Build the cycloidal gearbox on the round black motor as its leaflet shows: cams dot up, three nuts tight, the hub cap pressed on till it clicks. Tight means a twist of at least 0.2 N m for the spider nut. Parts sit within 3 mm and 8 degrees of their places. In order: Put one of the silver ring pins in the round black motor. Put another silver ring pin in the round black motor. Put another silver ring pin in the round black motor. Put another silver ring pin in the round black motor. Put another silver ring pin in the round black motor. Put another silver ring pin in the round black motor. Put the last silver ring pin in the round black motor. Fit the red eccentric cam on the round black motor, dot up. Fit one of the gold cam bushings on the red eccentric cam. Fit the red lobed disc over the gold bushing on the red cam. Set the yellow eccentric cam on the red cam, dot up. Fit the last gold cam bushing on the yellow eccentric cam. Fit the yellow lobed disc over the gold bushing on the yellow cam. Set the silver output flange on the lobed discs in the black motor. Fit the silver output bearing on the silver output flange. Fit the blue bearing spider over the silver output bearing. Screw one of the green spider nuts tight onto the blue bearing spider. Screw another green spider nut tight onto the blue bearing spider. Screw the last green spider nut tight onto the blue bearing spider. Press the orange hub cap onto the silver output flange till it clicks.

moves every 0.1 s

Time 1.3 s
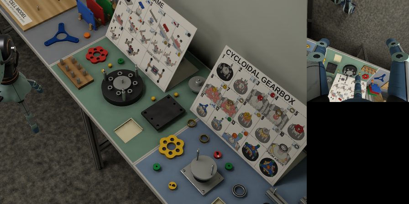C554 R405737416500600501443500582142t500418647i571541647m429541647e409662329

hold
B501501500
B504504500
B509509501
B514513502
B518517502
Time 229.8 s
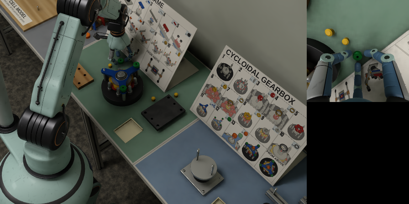C554 R466813534500600500563500578036t500474647i522513646m478513647e447689473

R500510500
hold
hold
hold
Rt500506500i496498500m504498500
hold
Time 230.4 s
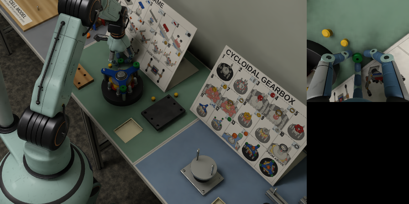C554 R466814534500600500563500578031t500477647i521512646m479512647e447691474

Rt500506500i496498500m505498500
Rt500506500i496498500m505498500
Rt500506500i496498500m505497500
Rt500504500m505497500
Rt500504498i497498499m504497498
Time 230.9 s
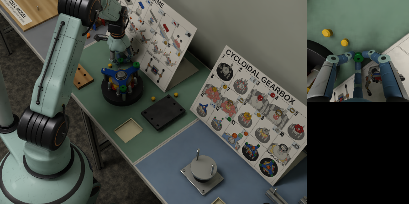C554 R466814534500600500563500578022t500483648i517510647m483510648e447691474

Rt500508496i492495496m509494495
Rt500511494i487492493m514492492
Rt500511494i486492492m514492492
R500495500
R500486500t500510495
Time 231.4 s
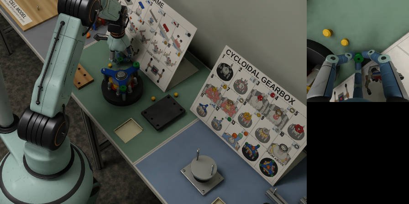C554 R466813534500600500563500578020t500484646i517510646m485510646e447690473

R500475499m512492493
R500466499
R499465497500491500500
R496472492500475500500
R494480488500462500500
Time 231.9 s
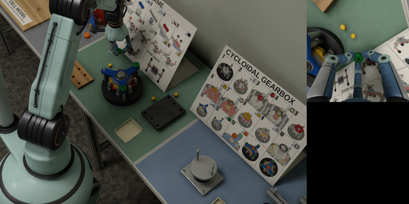C554 R465797532500600500542500591020t500484646i517510646m485509646e444682466

R494486486500455500500
R494490486499453501500
R494492486499452501500
R494494487500452500500
R494495487500452500500
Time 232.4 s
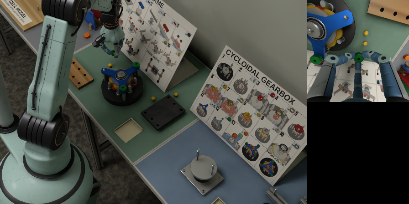C554 R461792524500600500455500589020t500484646i517510646m485509646e442676458

R494494487500452500500
R495494488500452500500
R495494487499451500500m513493493
R494494487499451500500
R494494487500451501500
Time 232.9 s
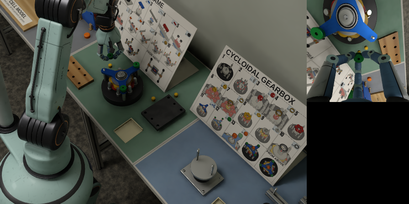C554 R458789517500600500402500520020t500484646i517510646m485509646e439672452

R494495487500451501500
R495495486500452500500
R494494486500452500500
R493494484499452500500
R492494482499451500500
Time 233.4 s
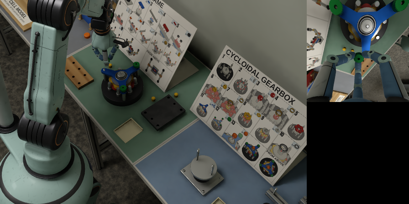C554 R455786510500600500419500442020t500484646i517510646m485509646e437668445

R493497483500460501500
R494502486500474501500
R496505491500487500500
R498503496t500508496i488493494m511495494
R500500499500499500500t500506497i490494495m509496495
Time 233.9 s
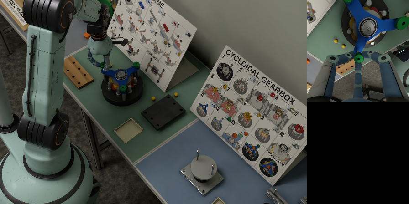C554 R453786504500600500451500413020t500484646i517510646m485510646e435665441

Rm509496496
Ri490495495
R500502501
R499505503
R499507503
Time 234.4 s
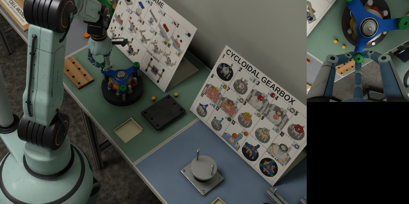C554 R453787504500600500451500413020t500484646i517510646m485510646e436666441

R500508502
R500508500
R500508499
R500507500
hold
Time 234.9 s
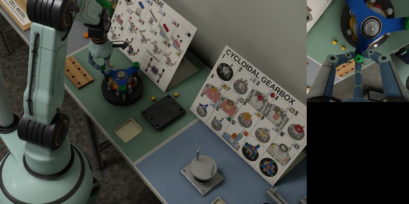C554 R452791505500600500451500413020t500484646i517510646m485510646e437667444

hold
hold
R500500500500523500500t501507497i488494494m510494495
R500500500500546500500t501508497m510493495
R500500500500555500500i486494493m511492494
R500500500500555500500t501510496i484493492m512492493
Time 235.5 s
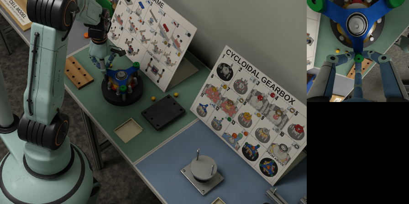C554 R453791505500600500413500450020t500484646i517509646m485510646e437667444

R500500500500555500500t501512495i483492491m514491492
R500500500500555500500t501512494i482492491
R499500501499555500500t501512494
R499500501499555500500t501512494
R499500501500555499500
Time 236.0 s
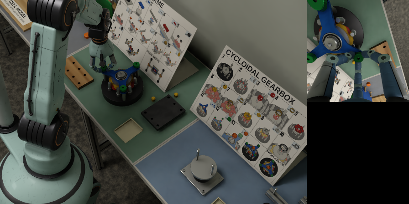C554 R453791505500600500408500539019t500484647i517509646m486509646e437667444

R499500501500555499500
R499500501500555500500
R499500502500556500500
R499500502500555500500
R499500502501555500500
